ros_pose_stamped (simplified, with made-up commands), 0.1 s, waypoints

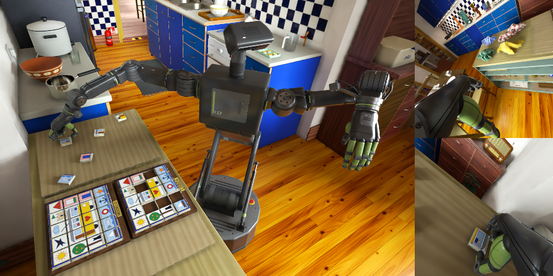R 336 -734 27, 0 0 -100, 76 -65 0, 32, tips 16 15 109, 15 80 110, 7 43 74, -10 40 66, -21 39 59. L 325 429 312, 0 0 -100, -100 0 0, 96, tips 15 12 123, 21 -106 124, 4 -106 125, -13 -107 122, -28 -104 102. Base. Camera 1016 185 813, -75 -23 -62, -32 95 4
right_pose: {position: {x: 0.3357, y: -0.7341, z: 0.0271}, orientation: {x: 0.909, y: 0.416, z: -0.001, w: 0.001}}
right_gripper: {position: 0.0320}
right_thumb: {thumb_x: 0.0156, thumb_y: 0.0146, thumb_z: 0.1087}
right_index: {index_x: 0.0153, index_y: 0.0799, index_z: 0.1097}
right_middle: {middle_x: 0.0067, middle_y: 0.0433, middle_z: 0.0738}
right_ring: {ring_x: -0.0098, ring_y: 0.0402, ring_z: 0.0658}
right_little: {little_x: -0.0214, little_y: 0.0394, little_z: 0.0591}
left_pose: {position: {x: 0.3249, y: 0.4291, z: 0.3117}, orientation: {x: -0.707, y: 0.707, z: -0.001, w: 0.000}}
left_gripper: {position: 0.0960}
left_thumb: {thumb_x: 0.0150, thumb_y: 0.0120, thumb_z: 0.1231}
left_index: {index_x: 0.0211, index_y: -0.1057, index_z: 0.1242}
left_middle: {middle_x: 0.0040, middle_y: -0.1062, middle_z: 0.1253}
left_ring: {ring_x: -0.0126, ring_y: -0.1069, ring_z: 0.1215}
left_little: {little_x: -0.0282, little_y: -0.1044, little_z: 0.1022}
base: {forward: 0.0000, left: 0.0000, turn_left: 0.000}

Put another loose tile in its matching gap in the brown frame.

right_pose: {position: {x: 0.3371, y: -0.7336, z: 0.0271}, orientation: {x: 0.907, y: 0.421, z: -0.001, w: 0.001}}
right_gripper: {position: 0.0329}
right_thumb: {thumb_x: 0.0160, thumb_y: 0.0144, thumb_z: 0.1087}
right_index: {index_x: 0.0150, index_y: 0.0798, index_z: 0.1096}
right_middle: {middle_x: 0.0067, middle_y: 0.0433, middle_z: 0.0729}
right_ring: {ring_x: -0.0099, ring_y: 0.0403, ring_z: 0.0656}
right_little: {little_x: -0.0208, little_y: 0.0396, little_z: 0.0581}
left_pose: {position: {x: 0.3249, y: 0.4294, z: 0.3115}, orientation: {x: -0.707, y: 0.707, z: -0.001, w: 0.000}}
base: {forward: 0.0001, left: -0.0001, turn_left: 0.000}
